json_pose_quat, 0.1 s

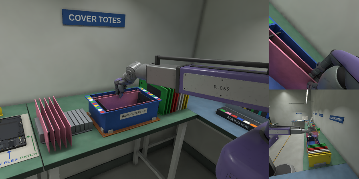R 778 94 108, 12 -11 -99, 99 -1 13, 1, tips 14 40 122, 23 56 121, 7 56 123, -8 28 65, -17 31 57. Base. Camera -21 591 539, 74 -55 -38, -57 -82 9
{"arm": {"position": [0.778, 0.094, 0.108], "rotation": [0.084, 0.710, 0.699, 0.004], "gripper": 0.001, "thumb": [0.014, 0.040, 0.122], "index": [0.023, 0.056, 0.121], "middle": [0.007, 0.056, 0.123], "ring": [-0.008, 0.028, 0.065], "little": [-0.017, 0.031, 0.057]}, "base": [0.000, 0.000, 0.000]}

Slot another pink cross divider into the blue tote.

{"arm": {"position": [0.777, 0.095, 0.108], "rotation": [0.083, 0.710, 0.699, 0.004], "gripper": 0.002, "thumb": [0.015, 0.040, 0.122], "index": [0.023, 0.057, 0.121], "middle": [0.007, 0.057, 0.122], "ring": [-0.008, 0.028, 0.063]}}
